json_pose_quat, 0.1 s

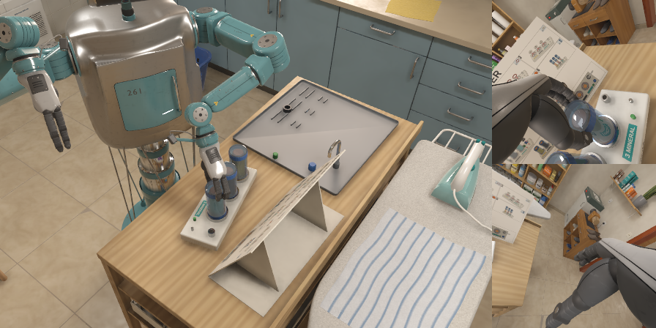R 442 -273 443, 0 0 -100, 100 0 0, 96, tips 15 -12 123, 21 106 124, 4 106 125. L 516 65 145, 0 0 -100, -99 -10 0, 51, tips 15 -14 124, 24 -80 125, 6 -79 125. Base. Camera 1342 -221 1142, -63 29 -72, 43 90 0
{"right": {"position": [0.442, -0.273, 0.443], "rotation": [0.000, 0.706, 0.708, 0.001], "gripper": 0.096, "thumb": [0.015, -0.012, 0.123], "index": [0.021, 0.106, 0.124], "middle": [0.004, 0.106, 0.125]}, "left": {"position": [0.516, 0.065, 0.145], "rotation": [0.001, 0.743, -0.669, 0.002], "gripper": 0.051, "thumb": [0.015, -0.014, 0.124], "index": [0.024, -0.080, 0.125], "middle": [0.006, -0.079, 0.125]}, "base": [0.000, 0.000, 0.000]}

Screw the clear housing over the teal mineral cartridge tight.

{"left": {"rotation": [0.001, 0.573, -0.819, 0.001], "gripper": 0.036, "thumb": [0.016, -0.031, 0.121], "index": [0.024, -0.072, 0.124], "middle": [0.006, -0.070, 0.123]}}
